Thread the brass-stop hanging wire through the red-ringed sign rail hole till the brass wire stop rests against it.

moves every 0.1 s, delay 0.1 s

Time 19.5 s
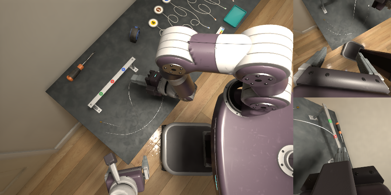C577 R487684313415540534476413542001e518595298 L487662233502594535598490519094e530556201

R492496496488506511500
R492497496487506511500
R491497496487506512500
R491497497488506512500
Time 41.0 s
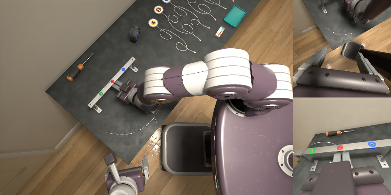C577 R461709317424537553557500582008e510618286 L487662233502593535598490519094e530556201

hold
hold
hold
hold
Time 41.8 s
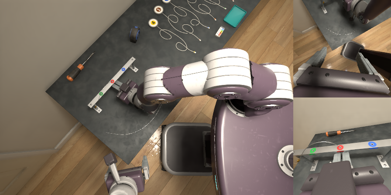C577 R461709317424537553557500582008e510618286 L487662233503593535598490519094e530556201

hold
hold
hold
hold
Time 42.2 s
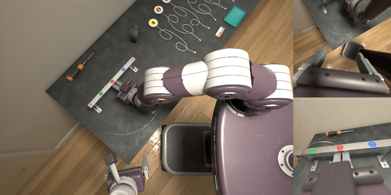C577 R461709317424537553557500582008e510618286 L487662233503593535598490519094e530556201

hold
hold
hold
hold
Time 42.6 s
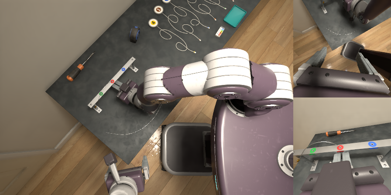C577 R461709317424537553557500582008e510618286 L487662233503593535598490519094e530556201

hold
hold
R501499500500500500497
hold
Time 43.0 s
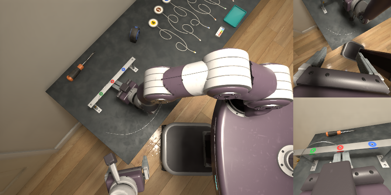C577 R461709317424537553557500582008e510618286 L487662233503593535598490519094e530556201

hold
hold
R502500499500500499500
R505506499498497494500
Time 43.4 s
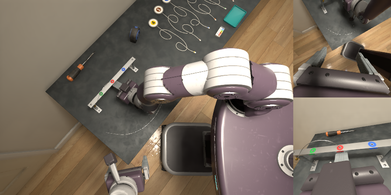C577 R461709317424538553557500582001e510618286 L487662233503593535598490519094e530556201

R508513498495495488500
R513516498493494485500
R516516498493494484500
R520514498493493484500
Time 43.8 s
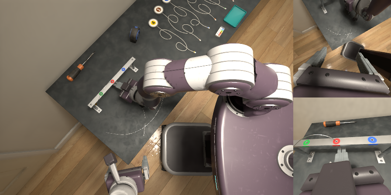C577 R465715317429555544550497586001e510615290 L487662233503593535598490519094e530556201

R524513498492493484500
R527511499493494484500
R530509499493494484500
R533507498493494485500
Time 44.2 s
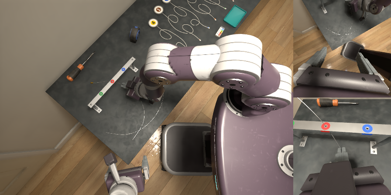C577 R476720316441575531540494591001e511609297 L487662233503593535598490519094e530556201

R535506498493494485500
R536504499493494484500
R534502499494495486500
R523501499496497491500
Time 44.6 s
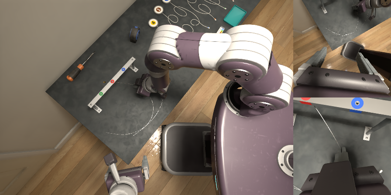C577 R491723316457589518530496595001e514603305 L487662234503593535598490519094e530556201

hold
hold
R501499499
hold
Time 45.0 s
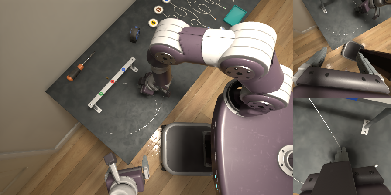C577 R494723316462591515529496596001e515601308 L487662234503594535598490519094e530556201

hold
hold
hold
hold
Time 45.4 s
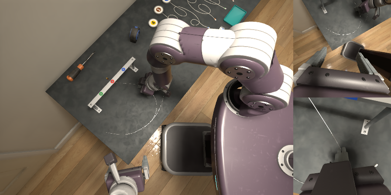C577 R494723316462591515529496596001e515601308 L487662234502594535598490519094e530556201

R504499500
R508499500
R510499499
R510499499
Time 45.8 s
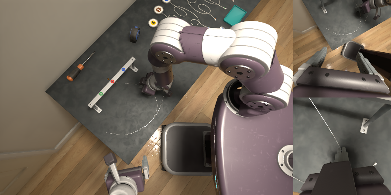C577 R496723316462591515529496596001e516601308 L487662234503594535598490519094e530556201

R509499500
R509499500
R509500499
R507499499
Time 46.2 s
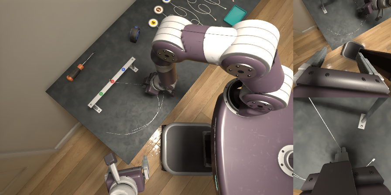C577 R500723316462591515529496596001e517601309 L487662234503594535598490519094e530556201

R506499499
R505499499
R503499500
hold
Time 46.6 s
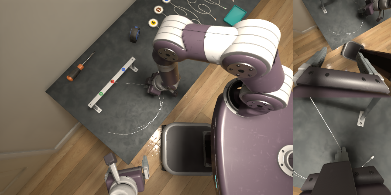C577 R502723316462591515529496596001e518601310 L487662234503594535598490519094e530556201

hold
hold
hold
hold
hold
